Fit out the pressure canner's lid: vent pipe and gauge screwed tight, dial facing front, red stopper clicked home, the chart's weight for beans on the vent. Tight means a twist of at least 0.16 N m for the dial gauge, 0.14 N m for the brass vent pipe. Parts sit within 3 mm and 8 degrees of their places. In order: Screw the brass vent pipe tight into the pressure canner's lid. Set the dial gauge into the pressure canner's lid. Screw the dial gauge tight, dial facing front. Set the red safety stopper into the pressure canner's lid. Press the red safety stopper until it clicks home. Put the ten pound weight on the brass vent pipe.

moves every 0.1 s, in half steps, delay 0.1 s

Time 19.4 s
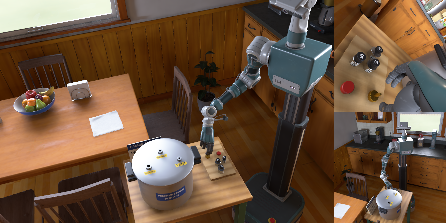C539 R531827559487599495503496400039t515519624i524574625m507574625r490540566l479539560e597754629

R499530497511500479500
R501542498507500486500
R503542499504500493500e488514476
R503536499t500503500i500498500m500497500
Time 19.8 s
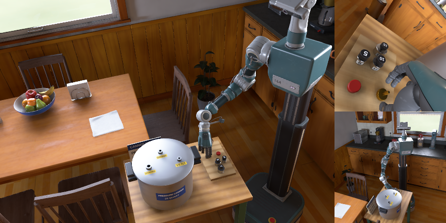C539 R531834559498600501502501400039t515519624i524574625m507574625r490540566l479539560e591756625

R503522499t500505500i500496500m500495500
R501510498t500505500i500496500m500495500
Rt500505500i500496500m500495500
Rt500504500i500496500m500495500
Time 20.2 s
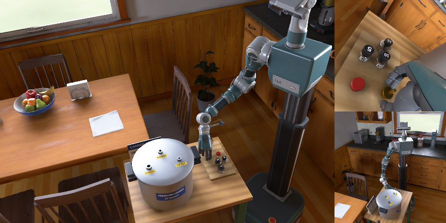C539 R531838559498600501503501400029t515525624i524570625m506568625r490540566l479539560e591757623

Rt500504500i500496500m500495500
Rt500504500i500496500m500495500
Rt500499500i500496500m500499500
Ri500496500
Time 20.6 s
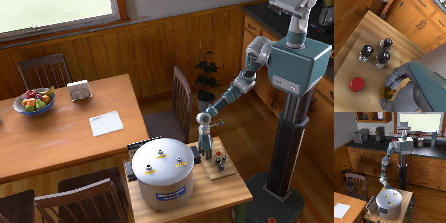C539 R531837559498600501502501400023t515527625i524565625m507565626r490540566l479539560e591757623

Ri500495500m500501499
Rt500502500i500499500m500499500
Rt501514497i499496499m499493498r500500498l500500499
Rt502523493i499492497m499489496r500500497l500500497
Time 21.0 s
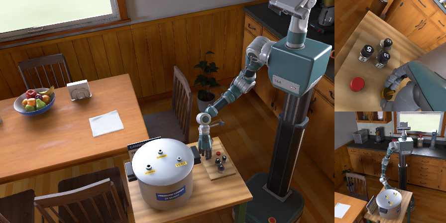C539 R531837559498600501502501400021t515527625i524563626m506564625r490540566l479539559e591757623

R503500499t502520494m500491496r500500497
Rt502521493i498490496m500490496r500500497l501500497
Rt502521493i498489496r500500497
Rt502522492m499489495r500500497l501501498
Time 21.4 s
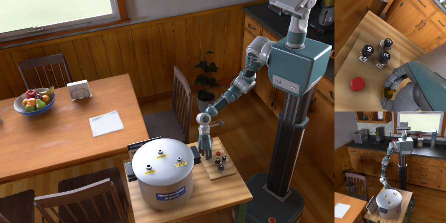C539 R531838559498600501502501400019t515529624i524562625m506563625r490540562l479540556e591757623

Rr500500497l500500498
Rt502523492l500500498
R503490499i498488496r500501497l500500498
R503476499t502524492m500488495l500501498
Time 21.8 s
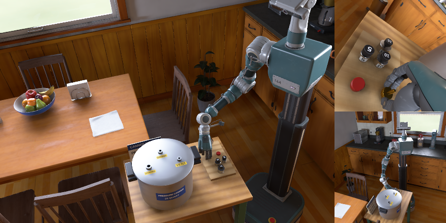C539 R531837559498600501502501400018t515529624i524562625m505563625r490540559l479540553e591757623

R501454498498500508500t502525491l500501498
R503434495491500522500r500501499
R502416488486496536500t502528489i497486495m500486494l500501499
R499404477482494543500t502529489r499501499e553482528
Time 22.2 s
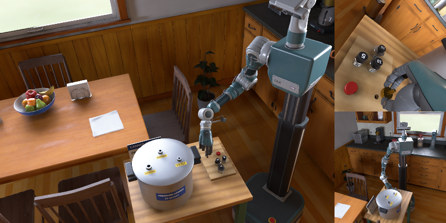C539 R530824558484599496504496400018t515529624i524562625m506563625r490541557l478541551e597754629

R492398469480492542500r499501499e545484521
R491398466482492538500r500501499e532486517
R489398465485492533500e515488515
R487398464487492525500e501492512
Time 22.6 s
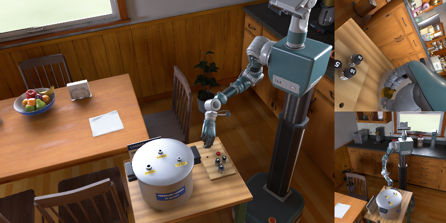C539 R528803550459589482512486402018t515529624i523562625m506563625r490542556l478542551e604751633

R482398461491488518500e475498505
R476402456496484512500e445506498
R465410446503478506500
R453422435512472499500
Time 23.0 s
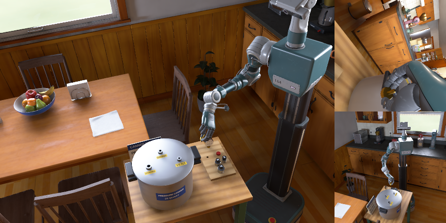C539 R522782541453584474524484404018t515529624i523562625m506563625r490542556l478542551e594752632

R443436427519464494500
R438454425525460491500e318482434
R434466427529458488500e329472413
R435476430529456484500e350468390
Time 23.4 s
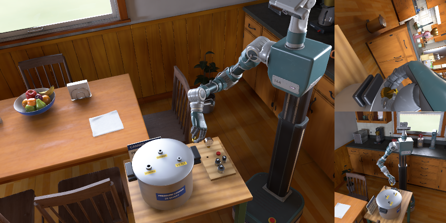C539 R509773526465591478549498413018t515529624i523562625m506563625r490542556l478542551e557749619

R436480433528456481500e376464371
R441484435528458476500e395456359
R445484437527460474500
R454486446524466476500
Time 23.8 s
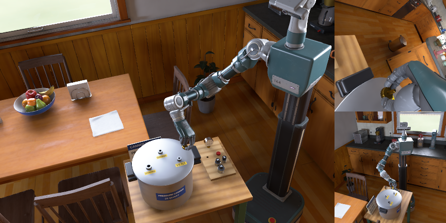C539 R497770513487599490573503432018t515529624i523562625m506563625r490542556l478542551e534740591

R463488458517474480500
R477492475512482486500
R486492484507488490500
hold
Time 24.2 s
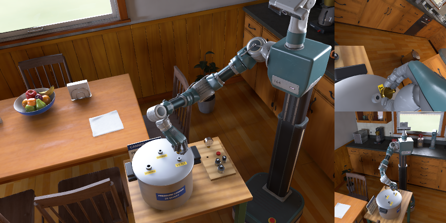C539 R491769507500600499583500444018t515529624i523562625m506563625r490542556l478542551e527730574

hold
hold
R503498499
R503500499
R504516500
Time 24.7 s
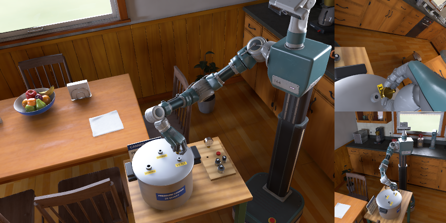C539 R491769507500600500583500444018t515529624i523562625m506563625r490542556l478542551e526729573

R505534503
R504540505
R503532504
R504524502
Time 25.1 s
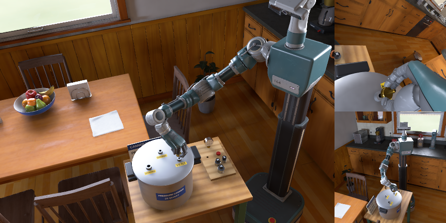C539 R491775508500600500583500444018t515529624i523562625m506563625r490542556l478542551e528731573

R504518500
R504510500
hold
hold
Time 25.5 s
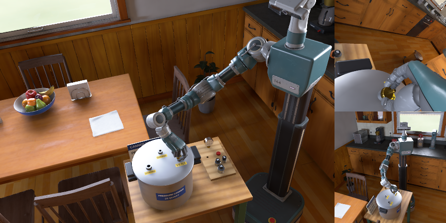C539 R491778508500600499583500444018t515529624i523562625m506563625r490542556l478542551e528732573

R503498499
hold
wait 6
R504500502500524500500t502527489r499501500
R504502502500554500500t502526491i498486495
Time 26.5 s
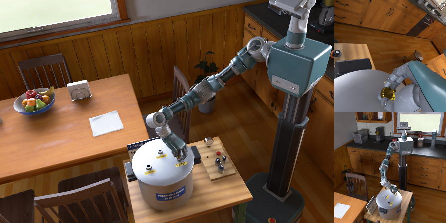C539 R491778507500600500580500440018t515529624i523562625m506563625r490543556l478542551e528733574

R504504502500584500500
R502504501500604500500t502525491i498487495m499487494
R501504503501614498500t502524491
R501504503501618498500t502523492i498488496
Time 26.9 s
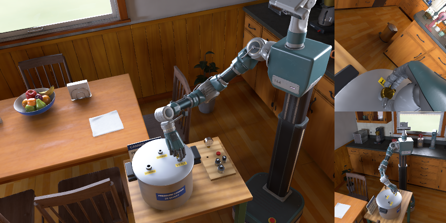C539 R491778507500600500524500403018t514529624i523562625m506563625r489543556l478542551e537743588

R501502503500618500500t503524491e567554535
R501502503500618500500t503527490i498486495m500485494
R501502503500618500500i498485494m500485493
R501504503500618500500e571546451
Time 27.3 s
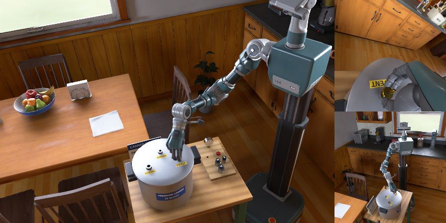C539 R491778507500600500445500417018t515530624i524562625m506563625r489543556l478542551e551754591

R500504504500618500500
R502504505501618498500
R503504504501618498500e514504426
R503504504501618498500e478482439
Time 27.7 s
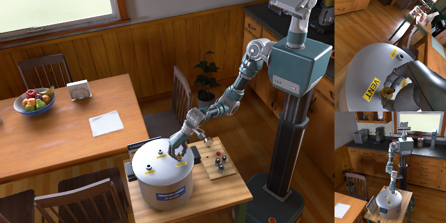C539 R491778507500600499401500485018t515530624i524562625m506563625r489543556l478542551e561759575

R502504505503618499500e474474425
R502504505503618499500t503528489
R503504504502618496500
R503504504502614496500t502523493i498490497m500490496
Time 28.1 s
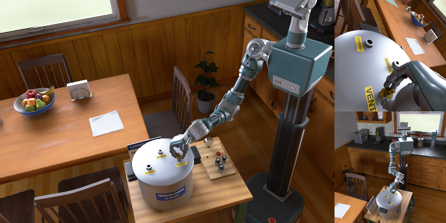C539 R491778507499600498423501564018t515528624i524561624m506562624r489543556l478542551e559753556

R503502504503596499500t500508498i499497499m500496499e511452393
R504504505503572499500t501500500i500501500m500501500e520456406
R505508503501542498500t501500500i500502500m500502500
R504512502501512498500t501500500i500503500m500503500
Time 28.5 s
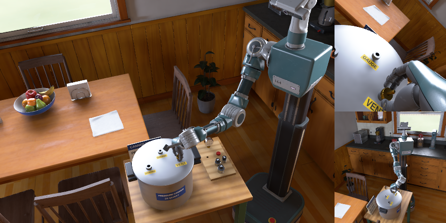C539 R491779507500600499466501594022t515526625i524563624m506564625r489543556l478542551e561745539

R501508503502478501500t500499499i500503500m500503500e488516532
R501502503502448501500e487534563
R503500504500416500500
R504498500500396500500t500501500
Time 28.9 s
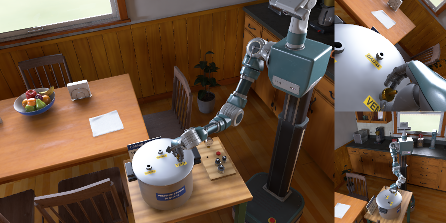C539 R490780508500600500437500578028t515523624i524565625m506566625r489543556l478542551e560751550

R506498501500384500500t500502500e500540613
R504496500499382502500e479524627
R503498499499382502500
R504498497499382502500e465496619
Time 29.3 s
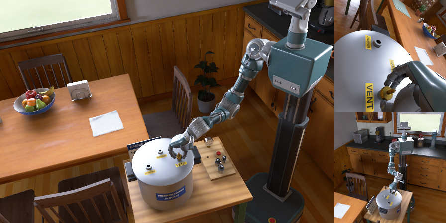C539 R491780508500600500400500508027t515524624i524566625m506566625r489543556l478542551e558757574

R505498496499382502500
R505496498499382502500m500501500r500499501l500499501
R505496498500382500500
R505496498500382500500
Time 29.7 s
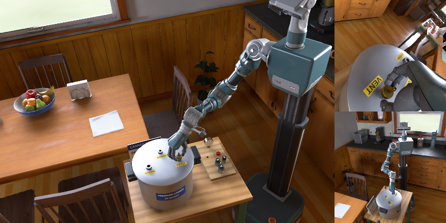C539 R491780508500600501427501431028t515524624i525567625m506567625r490542557l478541552e548751594

R503496499497384501500
R503496499497386501500
R503496499498386499500e446454474
R501496498498384499500
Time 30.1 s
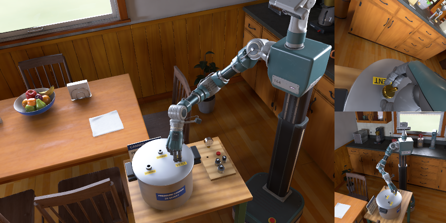C539 R491780508499600501500501400028t515524624i525567625m506568625r490542557l478541552e536740597

R504496497498382499500i500498500m500499500
R503494499498386499500t500502501i499501501m500501501r500498509l501498508
R503494499498402499500t500504501
R503496499497428501500t500505500i499502500
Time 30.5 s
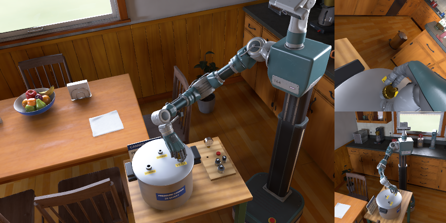C539 R491780508500600500571500430027t515526625i524568626m506568625r490540564l478539558e527731580

R504498500500480500500t500506500
R504498502500532500500t500508498i500495499m500496499r500501500l501500500
R503498504500576500500t501518495i499489498m500491497r500500497l501500498
R505498503500602500500t503527489i498485496m499486495l501500497
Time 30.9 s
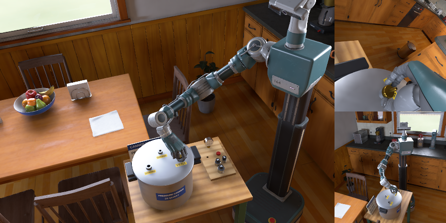C539 R491780508500600500562500421021t514530624i524566625m506566625r490540565l479539559e528733584

R504498500500612500500t505529488i498484495m499486494r500500497
R503498499500614500500t506529488i498483495m499485494r500500497l501500497
R503498499500612500500r500500497e546538549
R503498499498612499500r500500497l501500498
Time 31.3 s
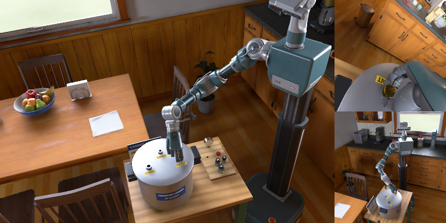C539 R491780508500600501487501401018t514532624i525565625m506565625r490540561l479539555e537741599

R503498499497614501500r500501497l500500498
R503498499499616502500
R501498498500618500500m500487495r500501497l500501498
R498498499500618500500t504527488m500488495
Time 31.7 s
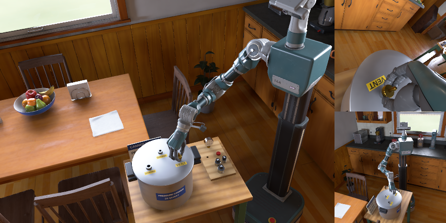C539 R491780508501600500419500441018t515531624i525565625m505564625r490541558l479539553e548751594

R498498499502618501500
R497498501502620501500t504527490i496486495m500490496r500501499l500501499
R499498502502620501500t505528489
R499498502502618501500i497486495r500501499l500501499
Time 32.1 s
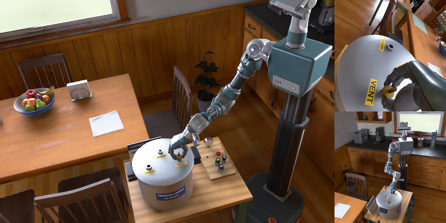C539 R491780507501600499402501520019t515530624i524564625m506563624r490542557l478541552e556756572

R499498502502618501500r500501499l500501499
R498498504502618501500t504526490i498488496m500492497
R498498504502604501500t502512497i499495499m500497499e502452393
R498498504502582501500t501500500i500501500m500501500r500499501l500499501e513452403
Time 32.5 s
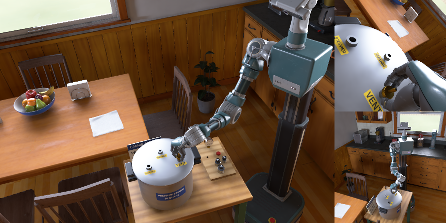C539 R491780507500600499446501584019t514529624i524564625m505563624r490542556l478542551e559750548

R500498504502552501500t501499500i500502500e514466431
Rt501500500i500503500m500502500
Rt502500499i500503500m500503500
Rt502500499i500503500m500503500
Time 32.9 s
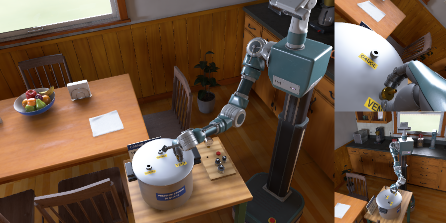C539 R491780508500600500467500594026t513524625i524566625m505565624r490541557l478541552e561746539

R502500501500500500500i500501500m500501500
R503498499500482500500e494508520
R503498499500458500500t502502500e489526551
R504498502499426502500e489540582
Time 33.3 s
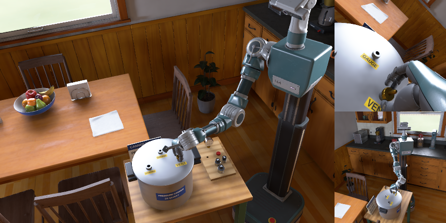C539 R491780507500600500454500589028t515524624i524568625m505566624r490541557l478541552e560748544

R504498502499402502500t501502500
R504498502500388500500
R504498500500384500500t500503500e482528621
R503498499499382502500t499503500
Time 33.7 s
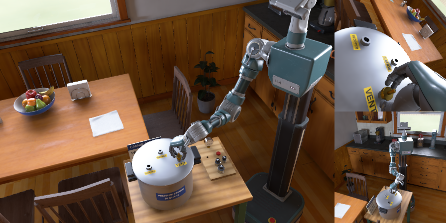C539 R491780508500600500406500534027t516524624i524568625m505566624r490541557l478541552e558756566

R503498499499382502500e465498626
R503498499499382502500
R503496499499384502500t499501499
R504496497497384501500t499500500
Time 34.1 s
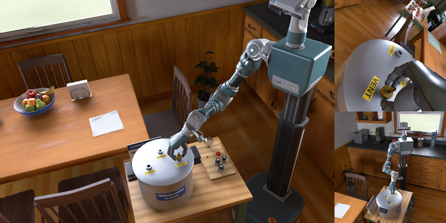C539 R491780508500600501412500453025t515526624i524568625m505566624r490541557l478541552e550754590

R504496497497384501500t500498500
R503496499498384499500
R500496500498386499500
R501494498497388501500e448454482
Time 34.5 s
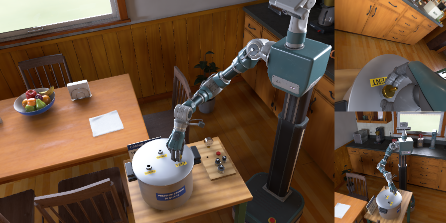C539 R491780508500600501475501403028t515525624i524568625m505567624r490541557l478541552e538742600

R503496499497390501500i499498500
R504496497498388499500
R501496498498386499500i500499500
R501496498498396499500t500505500i501500500m501501501r500499509l501499508
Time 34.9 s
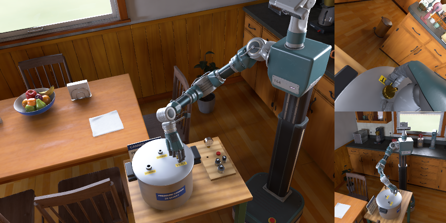C539 R491780508500600500552500415027t515525624i523567625m505567625r490541557l478541552e529734587

R503496499499416502500m501502501
Rl501499506
R504498502500512500500t500501500i500499500m500499500
R504500502500560500500t500508498i499496499m500495499r500500499l500500499
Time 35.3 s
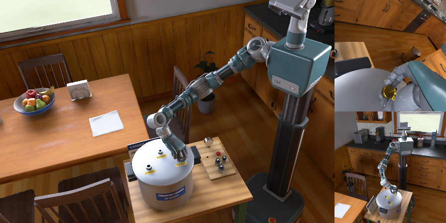C539 R491780507500600500576500435025t515528624i524567625m506568625r490540566l479539560e526730579

R504498502500594500500t502518495i499491498m500490497r500500497l500500497
R504498502500610500500t503528489i498486495m499487494
R504498500498614499500t504528489i498486495m499487494r500500497l501500497
R503496499498612499500t505528489i498484495m499485494r500500497e552546552
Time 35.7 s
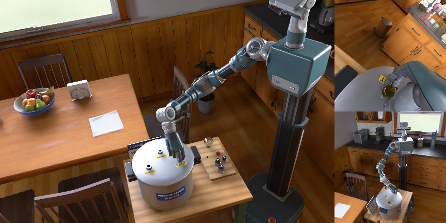C539 R491780508500600501514501401019t514531624i524565625m506565625r490540563l479539556e533738596

R503496499500612500500l501501498e560556523
R501496498500612500500r500500497l500501498
R501498498499614502500l500500498e560554475
R500498500499618502500r500501497l500500498
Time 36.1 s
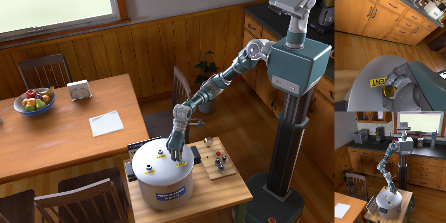C539 R491780508501600500440501420018t515531624i525565625m505564625r491540559l479540554e545749597

R500498500499620502500
R499498502500618500500
R499498502502618501500m500488495r499501499l500501499
R497498501502618501500e520504389
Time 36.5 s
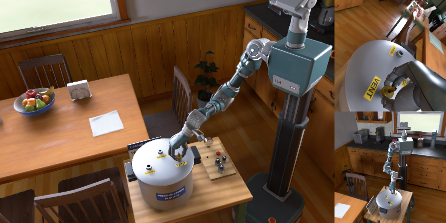C539 R491780507501600499400501491018t515530624i525565625m505563624r490541557l479540552e556757579

R497498501502618501500
R497498501502618501500t503529488r500501499l500501499
R499498502503618499500e499460382
R498498504503610499500t502519494i498492498m500494498
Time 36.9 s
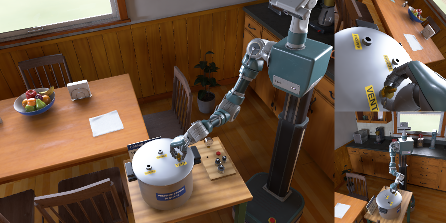C539 R491780507500600499426501568018t514530624i525563625m505563624r490542556l478542551e558753555

R498498504502592501500t501503500i500499500m500499500r500499500l500499501e508452398
R500498504502556501500t502500500i500502500m500501500r500499501e519468424
R503498504502500501500t503500500i500503500m500502500e506498492
R501498503501450503500t503500500i500503500m500502500e491526556
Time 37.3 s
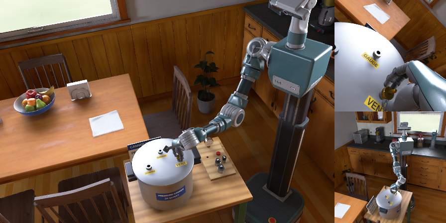C539 R491780507500600499457501590023t513526625i525565625m505564625r490541557l478541552e560748543

R500500504501412503500t502499499i500503500m500503500
R503500504502392501500i500502500m500501500e496544606
R504498502502384501500
R503498499499382502500t499503499e474518627
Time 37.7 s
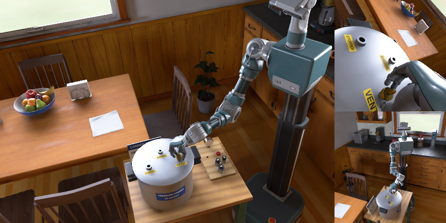C539 R491780508500600500409500542028t516523624i525567625m505566625r490541557l478541552e559756564

R504498497499382502500
R504498500500382500500t499503500
R505496498499382502500
R504496497499382502500t500499500m500501500r500500501l501500501
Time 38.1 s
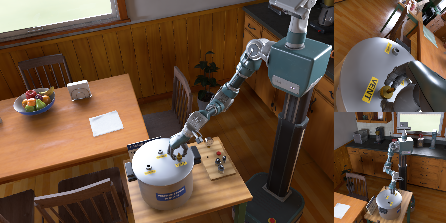C539 R491780508500600501408500461025t515526624i525567625m505566624r490541557l478541552e552755588

R504496497499382502500r500500503l501499502
R503498499498382499500r500500502
R503496499498386499500r500500502l500500502
R501496498497388501500l500500501
